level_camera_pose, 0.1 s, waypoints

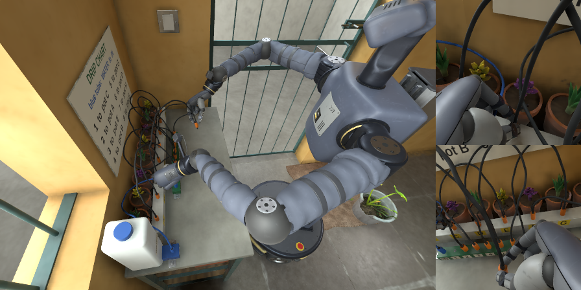R -63 578 643, 6 71 -70, -97 21 12, 2, tips 15 35 124, 16 58 126, 7 45 62, -10 43 56, -22 42 51. L -198 663 415, -45 77 46, 71 0 70, 0, tips 16 -38 124, 19 -54 127, 7 -45 62, -10 -43 55, -22 -42 51. Base. Camera 751, 4 75 66, 100 -6 0
R484644411506571430403521512002t500500500i500500500m500500500r500500500l500500500 L451666354455577546571500570000t500500500i500500500m500500500r500500500l500500500 B500500500

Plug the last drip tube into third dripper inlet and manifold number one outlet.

R484645411506571429403521512000t503515496i503485494r501500500l501499501 L451665354456577545571499570001t501485495i501517493m500501501r501501501l501500500
